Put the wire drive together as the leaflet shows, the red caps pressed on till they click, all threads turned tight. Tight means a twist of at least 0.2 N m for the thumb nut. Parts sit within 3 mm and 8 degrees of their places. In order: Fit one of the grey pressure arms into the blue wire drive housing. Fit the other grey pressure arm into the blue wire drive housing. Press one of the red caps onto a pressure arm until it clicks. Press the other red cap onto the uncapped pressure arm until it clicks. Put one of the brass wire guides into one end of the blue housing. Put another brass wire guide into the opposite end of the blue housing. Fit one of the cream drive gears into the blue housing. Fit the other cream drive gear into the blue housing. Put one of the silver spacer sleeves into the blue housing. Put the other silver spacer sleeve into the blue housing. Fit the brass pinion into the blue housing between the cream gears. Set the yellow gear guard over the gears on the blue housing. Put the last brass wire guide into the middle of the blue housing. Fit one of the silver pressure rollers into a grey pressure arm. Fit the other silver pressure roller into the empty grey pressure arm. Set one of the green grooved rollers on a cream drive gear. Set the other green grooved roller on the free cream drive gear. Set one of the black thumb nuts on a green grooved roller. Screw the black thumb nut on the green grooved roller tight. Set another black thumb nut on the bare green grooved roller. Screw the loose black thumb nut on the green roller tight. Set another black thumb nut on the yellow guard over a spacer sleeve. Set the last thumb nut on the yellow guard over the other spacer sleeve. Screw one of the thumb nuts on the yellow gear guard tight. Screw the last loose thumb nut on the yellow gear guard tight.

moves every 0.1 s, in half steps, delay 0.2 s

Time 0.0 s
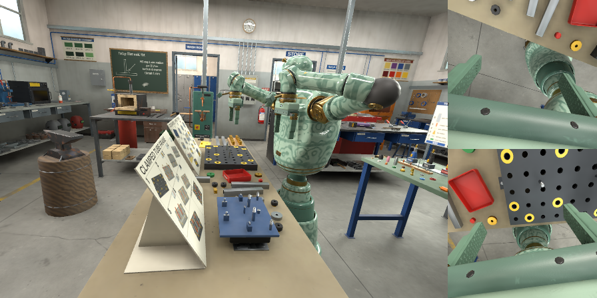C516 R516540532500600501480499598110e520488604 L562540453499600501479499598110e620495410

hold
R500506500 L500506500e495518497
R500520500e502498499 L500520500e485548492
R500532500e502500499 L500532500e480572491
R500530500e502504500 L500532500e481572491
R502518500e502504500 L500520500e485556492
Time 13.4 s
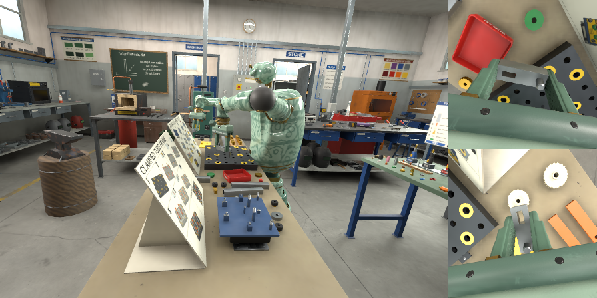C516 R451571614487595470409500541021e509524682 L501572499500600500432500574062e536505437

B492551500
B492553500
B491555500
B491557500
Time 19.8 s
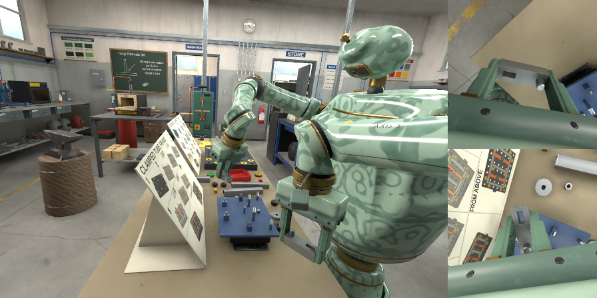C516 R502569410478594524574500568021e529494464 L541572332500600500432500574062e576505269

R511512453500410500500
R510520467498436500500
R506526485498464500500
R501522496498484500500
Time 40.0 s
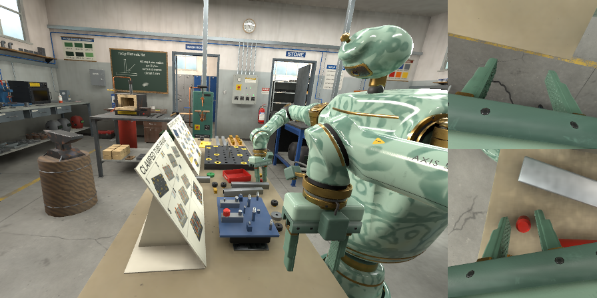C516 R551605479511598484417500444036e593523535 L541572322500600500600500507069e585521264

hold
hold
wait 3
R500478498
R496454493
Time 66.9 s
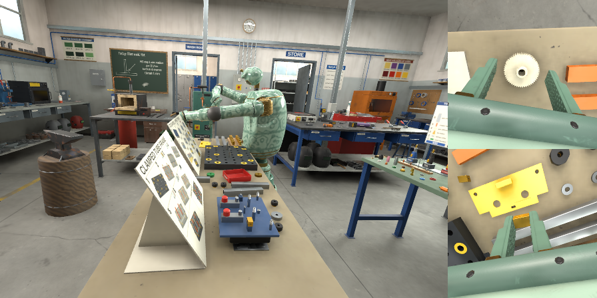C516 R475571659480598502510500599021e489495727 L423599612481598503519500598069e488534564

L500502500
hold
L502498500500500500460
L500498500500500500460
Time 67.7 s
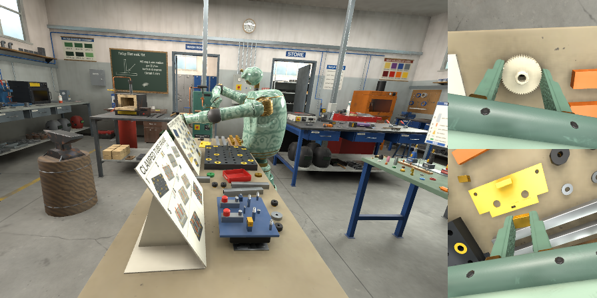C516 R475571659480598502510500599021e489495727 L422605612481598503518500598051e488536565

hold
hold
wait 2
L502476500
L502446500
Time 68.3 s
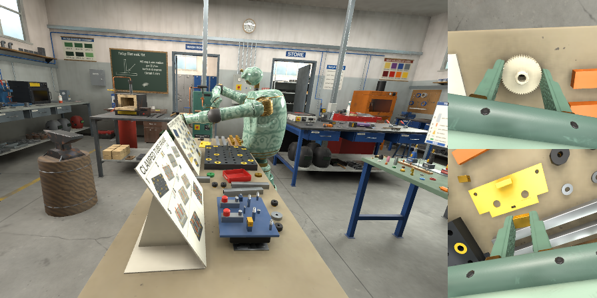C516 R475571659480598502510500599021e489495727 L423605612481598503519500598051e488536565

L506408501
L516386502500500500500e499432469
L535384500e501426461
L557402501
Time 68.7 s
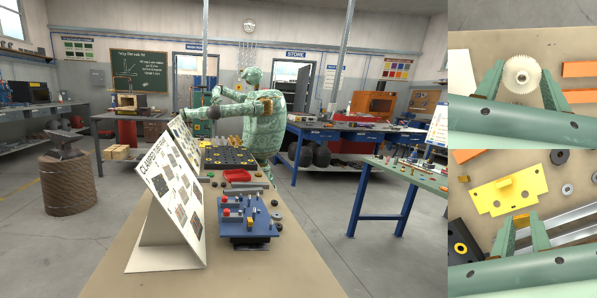C516 R475571659480598502510500599021e489495727 L423592612480598504519500598051e488531562

L586440500
L611474502
L630492500500500498500
L639496494
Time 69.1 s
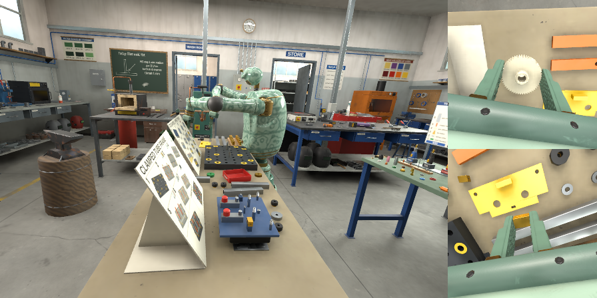C516 R475571659480598502510500599021e489496727 L437575612479598503519500598051e489518552

L641496480
L636496463
L626494438
L611496416
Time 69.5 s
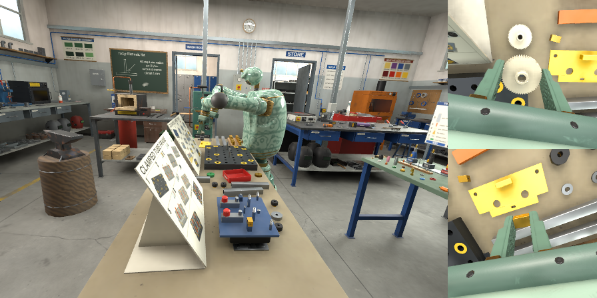C516 R475571659480598502510500599021e489496727 L465574610479598504519500598051e494513540

L589496394
L570496379
L548496368
L533496364
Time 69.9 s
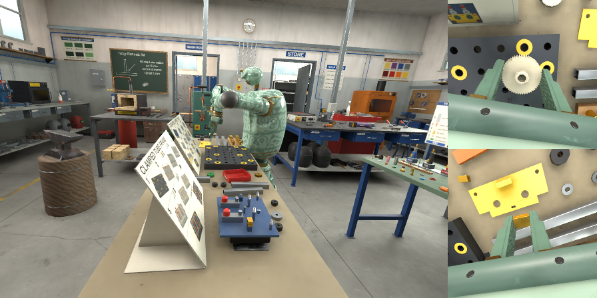C516 R475571659480598502510500599021e489496727 L485572591480598504519500598051e508510521

L523496362
L519498369500498498500
L515498395
L512498425499500498500
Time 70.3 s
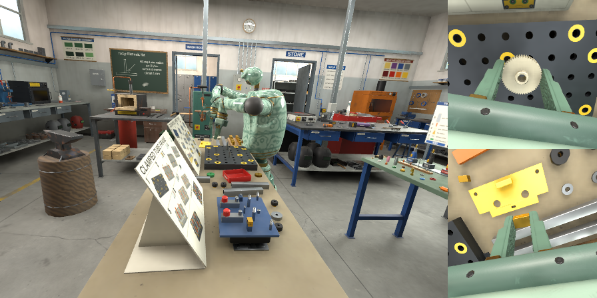C516 R475571659480598502510500599021e489496727 L491572567480598504519500598051e537515501

L505500460
hold
L500500498
hold
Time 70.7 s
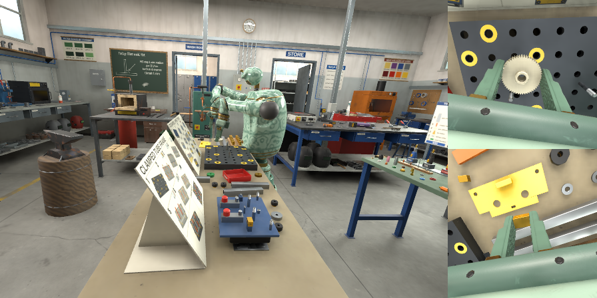C516 R475571659480598502510500599021e489496727 L493571550480598504519500598051e555519497

hold
B500501500
B499504500
B499508500
B498512500
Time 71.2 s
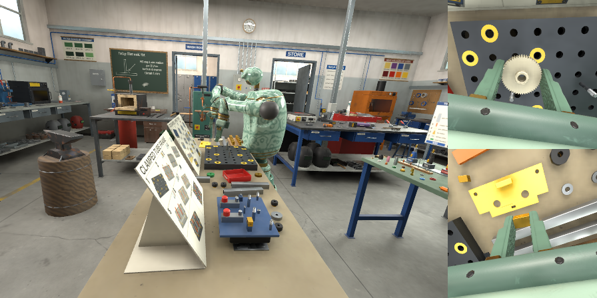C516 R475571659480598502510500599021e489496727 L493571550481598504519500598051e555519497

B498515500
B497518500
B497521500
B496525500
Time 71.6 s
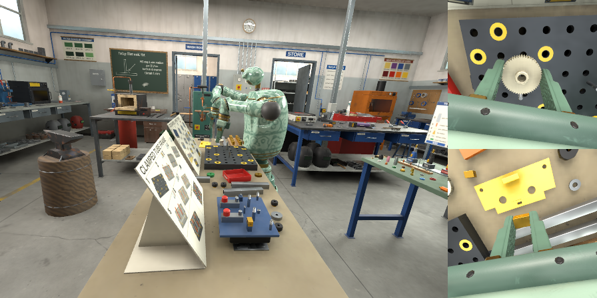C516 R477571654480598502510500599021e490496723 L495571545481598504519500598051e556519492

B496528500
B495531501
B495534501
B494537500
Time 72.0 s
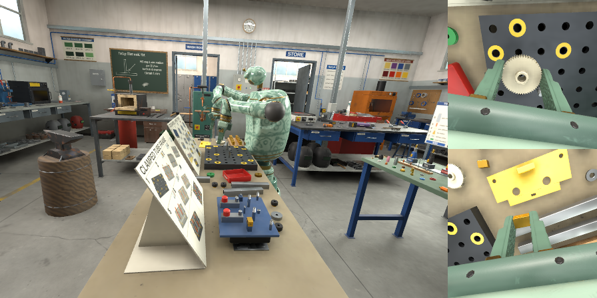C516 R479571643480598502510500599021e492496713 L497571534481598504519500598051e558519482

B494539500
B493542500
B493544501
B493546501
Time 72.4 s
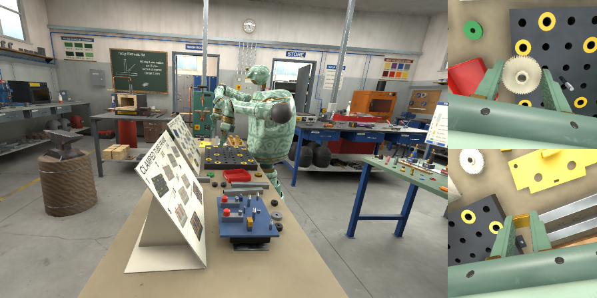C516 R482571628480598502510500599021e495496698 L501571519481598504518500598051e562519467

B493548500
B492551500
B492551501
B492553501
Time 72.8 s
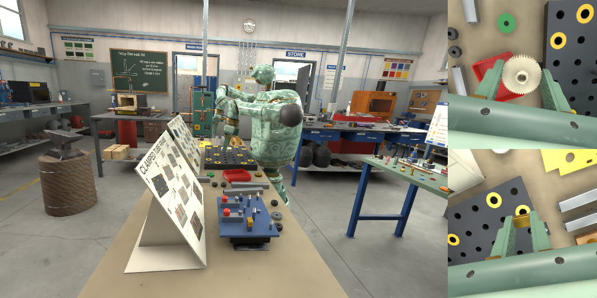C516 R487571609480598502510500599021e500496679 L505571500481598504518500598051e566519449

B492555500
B492555500
B491556501
B491556501
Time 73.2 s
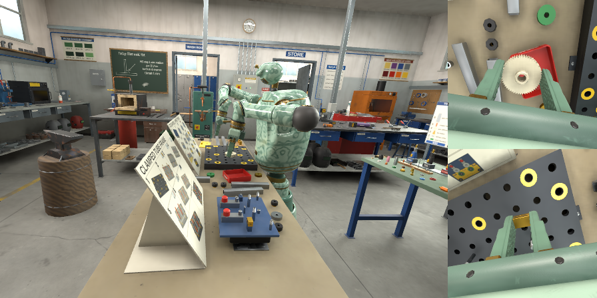C516 R492571586480598502510500599021e504496657 L510572477481598504518500598051e572519427

B491557500
B491558500
B491558500
B491557501
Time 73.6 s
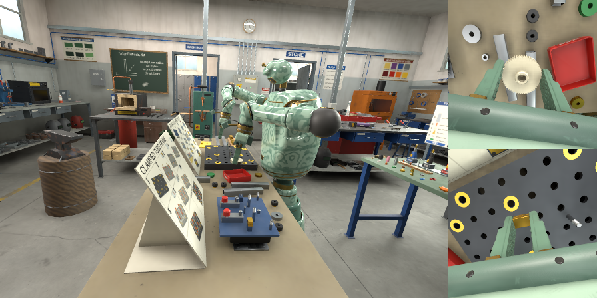C516 R497571563480598502510500600021e510496634 L516571454481598504518500598051e577519404

B491557501
B492556501
B492556500
B492554500
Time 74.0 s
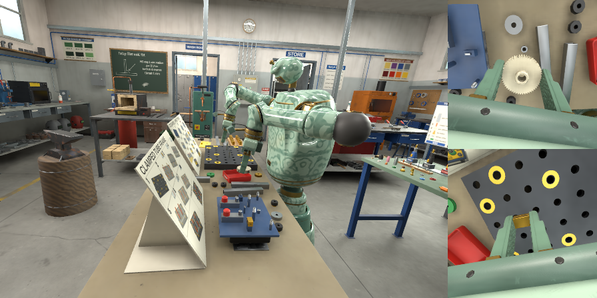C516 R503571539480598502510500600021e515496610 L522571431481598504518500598051e583519380

B491553500
B492552501
B492550501
B493548501
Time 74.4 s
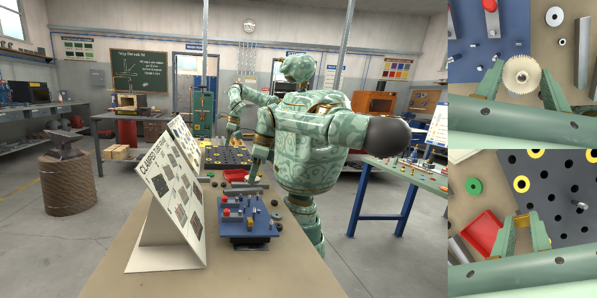C516 R508571517480598502510500600021e520496588 L527571409481598504518500598051e588519358

B493547500
B493543500
B493542500
B494539500
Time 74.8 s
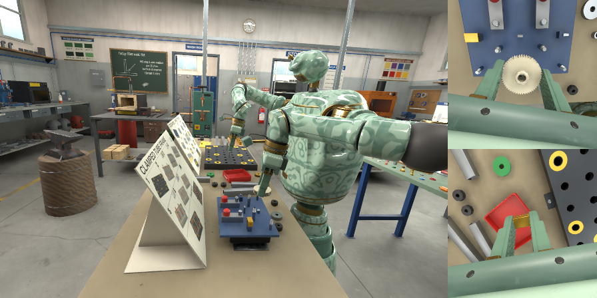C516 R512571500480598502509500600021e525496568 L531572391481598504518500598051e593519338

B495537500
B495534501
B495530501
B495527500
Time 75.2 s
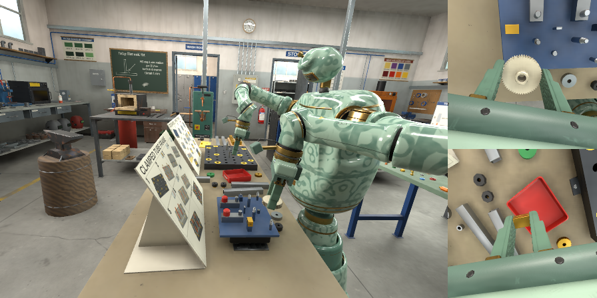C516 R516571481480598502509500600021e529496551 L535572373481598504518500598051e597519322

B496525500
B497522500
B497518500
B498515500
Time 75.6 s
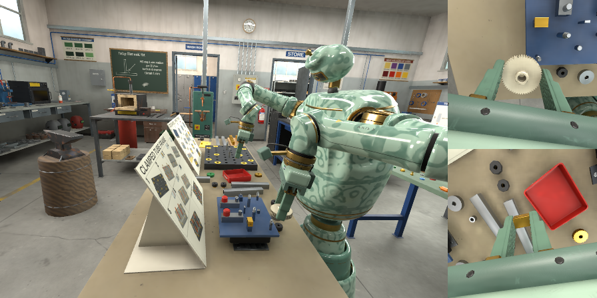C516 R519571472480598502509500600021e531496540 L538571363481598504518500598051e600519310

B498511500
B499508500
B499504500
hold
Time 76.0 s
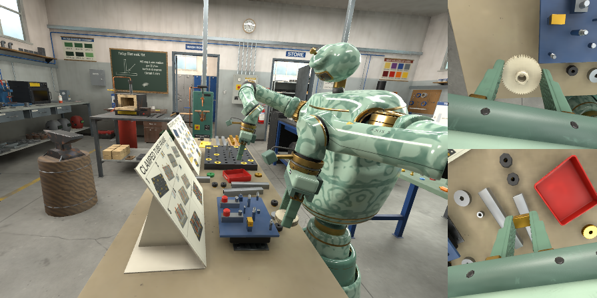C516 R520571465480598502509500600021e533495533 L539571357481598504518500598051e602519304

hold
hold
hold
R501498480
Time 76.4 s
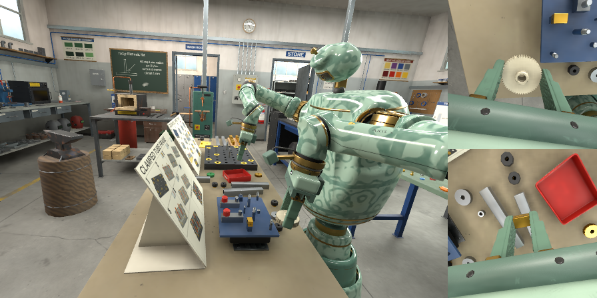C516 R521571464480598502509500600021e533496532 L540571356481598503518500598051e602519303

R502496457500498500500
R502496424500494500500
R500494397500490500500
R500492381500488500500
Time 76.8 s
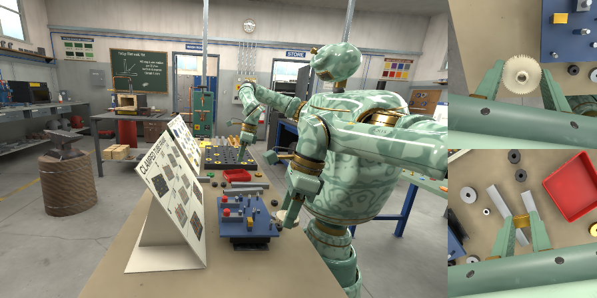C516 R521571459480598502508500600021e531495528 L540571356481598503518500598051e602519303

R501492375498488501500
R501496375498486501500
R501500377498486501500
R501508387498490501500
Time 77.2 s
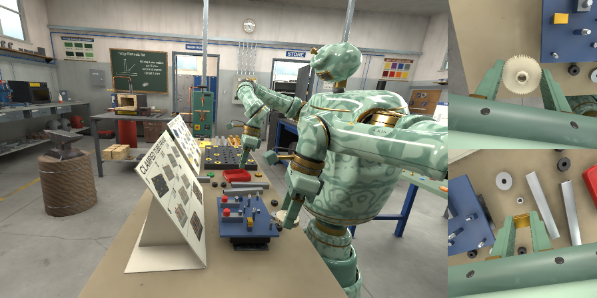C516 R521570434480598501500499600021e527495506 L540572356481598503518500598051e602519303

R501514403498492501500
R500522440
R500528473
R499522494
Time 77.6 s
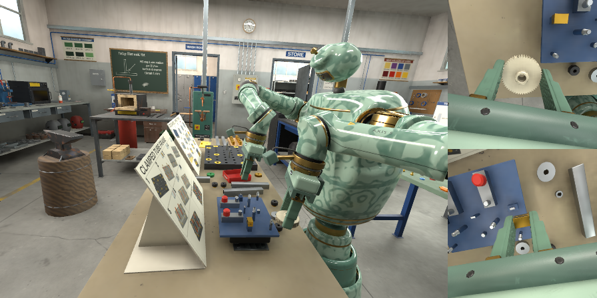C516 R521571414480598500494499600021e527498484 L540572356481598503518500598051e602519303

R500512500
R502504500500498500500
hold
hold
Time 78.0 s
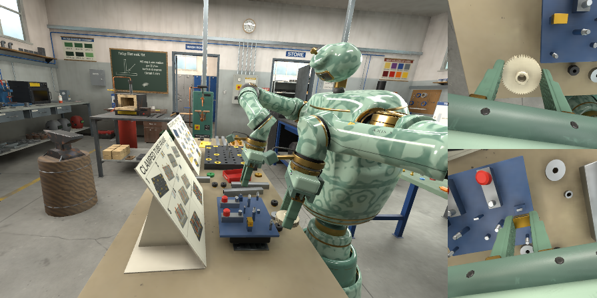C516 R521576411480598499493500600021e527501481 L540572356481598503518500598051e602519303

hold
R496504499
R495510497500502500500
R493514494
R493514494
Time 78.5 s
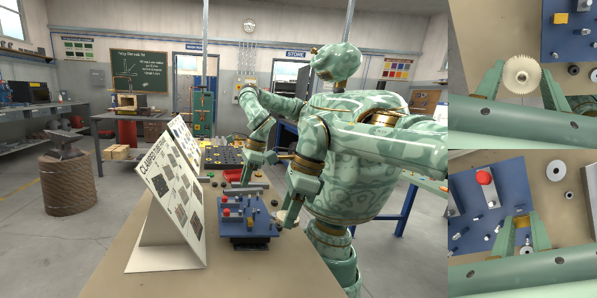C516 R521576411480598498492500600021e527502481 L540571356481598503518500598051e602519303

R497518497
R500522500
R500520500
R500518500
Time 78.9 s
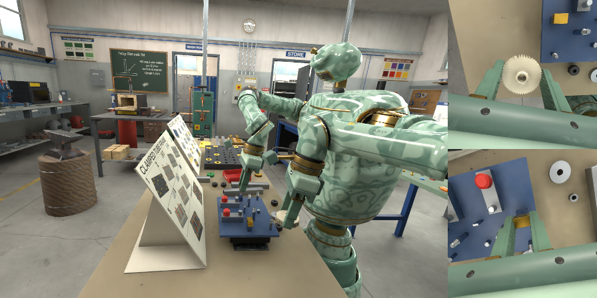C516 R519580409480598499493500600021e527504479 L540572356481598503518500598051e602519303

R502518500
R502516500
R501510502
hold
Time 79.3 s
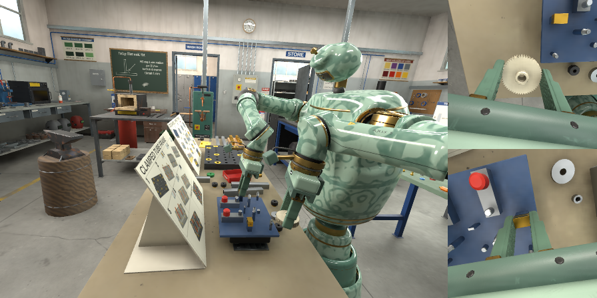C516 R519584409480598498493500600021e527507478 L540572356481598504518500598051e602519303

hold
R501502502500502500510
R501502502500502500507
hold
hold
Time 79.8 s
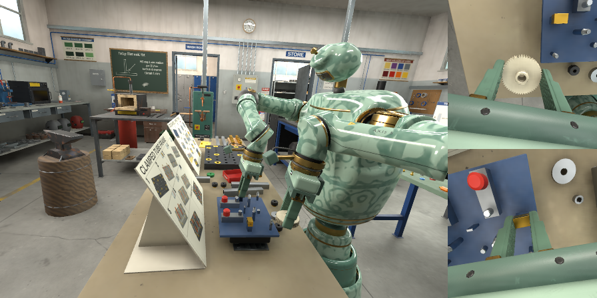C516 R519585409480598498493500600021e527507478 L540572356481598504518500598051e602519303

R502488500 L498498510500510500500
R500468500 L492496525500526500500
R498446508 L487496544500552500500
R495434521500500498500 L484496558500578500500
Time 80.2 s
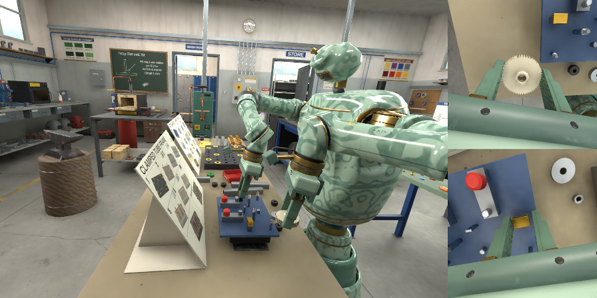C516 R519585409480598499494500600028e527507478 L540571356481598504520500598051e601519303

R486438550501502496500 L483494564502598500500
R477454585500506492500 L483494562502606499500
R470474614500508490500e492488611 L484494558502608499500
R467490628500508490500e496500620 L487494554500610500500
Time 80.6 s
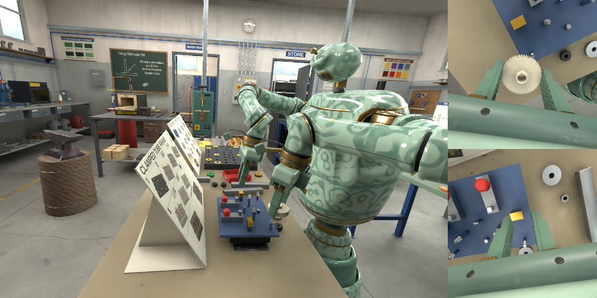C516 R518573414481598499494500600028e527499485 L536571367485598513565500576051e591518305

R467500630501508488500 L488494551500610500500
R469504628501508488500 L490496549500608500500
R467506628503508488500 L489498547502606500500e431496539
R467508630503510488500 L487498546502608500500e430498545
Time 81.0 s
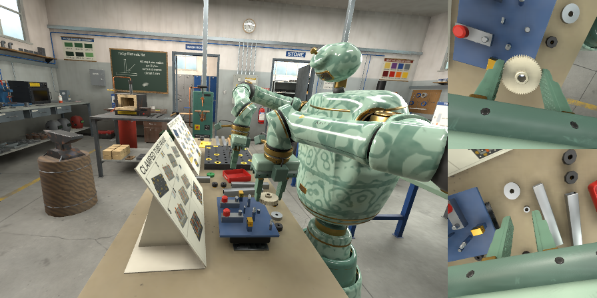C516 R512569435487599499499501600028e526498509 L534570377497598519599500516051e578518310

R467506628500508490500 L486498548500610500500e426504552
R470506624500506492500 L485500552500608500500
R474506607502506492500 L483502552500604500500
R481504580 L483508554500596500500
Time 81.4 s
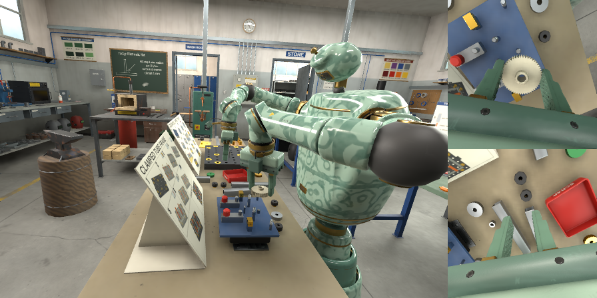C516 R505571461495600500505501600028e531499531 L531569387512598516582500442051e562518319

R488502549 L485518546500578500500
R495500521 L491528529500548500500
L495526511502522500500
R500500498 L500518500
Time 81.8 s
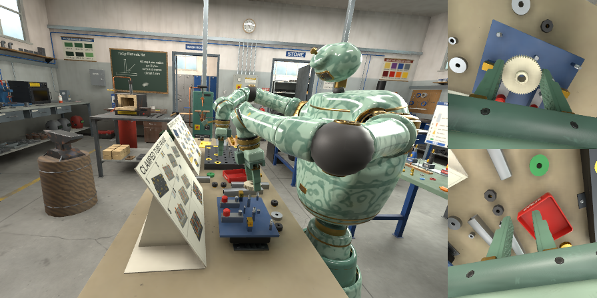C516 R500571481500600499508501600028e537501542 L527572399520598503518499402051e549521332

L500506498
L502502500500500502500
hold
hold
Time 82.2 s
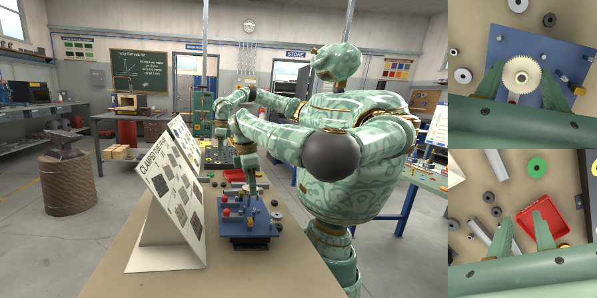C516 R500572482500600500508500600028e537501542 L526576400520598502508500400051e548524334

hold
L499500498
L497504497
L499510498
L500516498
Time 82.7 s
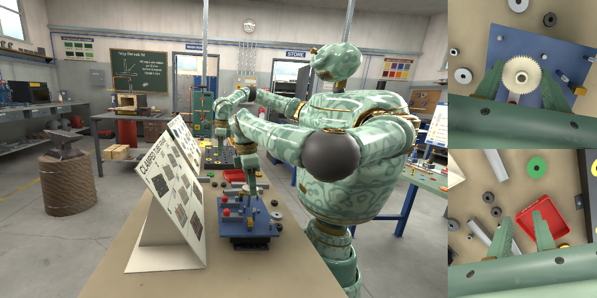C516 R500572482500600500508500600028e537501542 L526576400519598502508500400051e547524334

L500520500
L502526500
L502528500500502500500
L502530500
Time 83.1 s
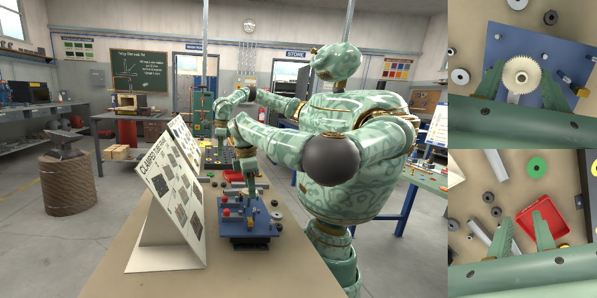C516 R500572482499600500508500600028e537501542 L526578400519598502508500400051e548527334

L500528500500500500500
L500528498
L500524498
L500520500
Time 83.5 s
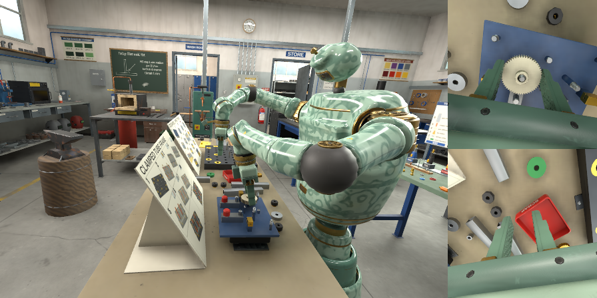C516 R500572482499600500508500600028e537501542 L526584400520598501507500400051e548531334

L500512500
hold
hold
hold
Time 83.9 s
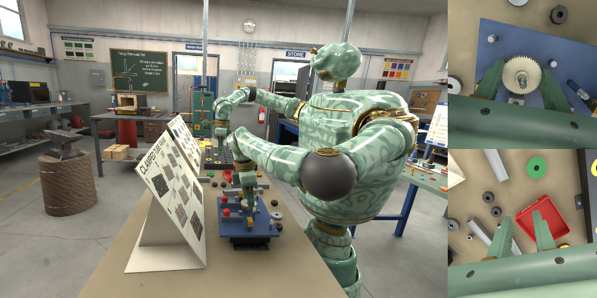C516 R500572482499600500508500600028e537501542 L526589400520598502507500400051e548534334

L500500498500500500510
L500500498500500500507
hold
hold
L500488500
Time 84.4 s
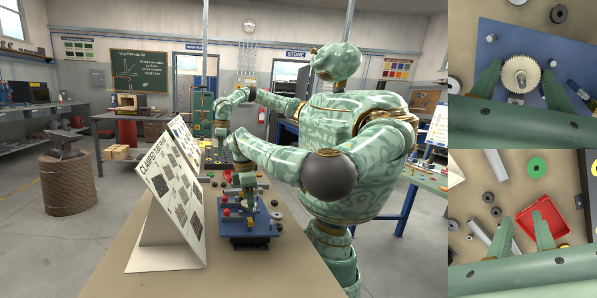C516 R500572482500600500508500600028e537501542 L526590400520598502507500400058e549534334

L500468502
L497444503
L497426505500500502500
L480426522498500508500
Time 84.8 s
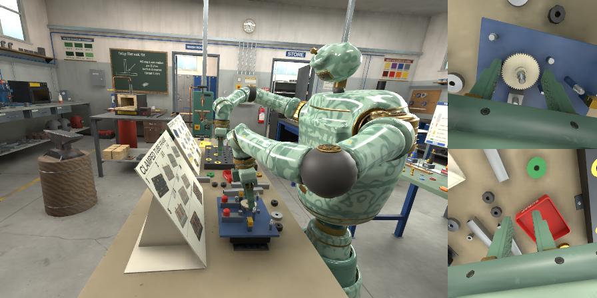C516 R500572482500600500508500600028e537501542 L526585400520598502507500400058e548532334

L453442550499500514500
L428464575500500518500
L418486585499500522500
L426500577499500520500
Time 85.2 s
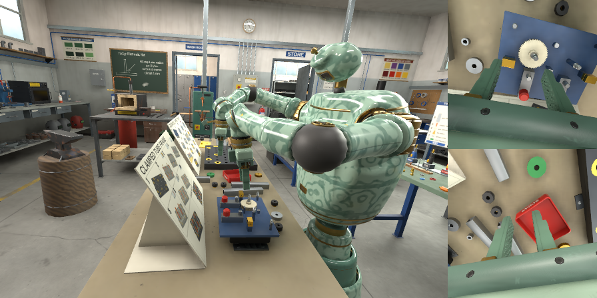C516 R500572482499600500508500600028e537501542 L519572407513599501507500400058e544522339

L446504561498500516500
L468504538
L486502515501500504500
hold
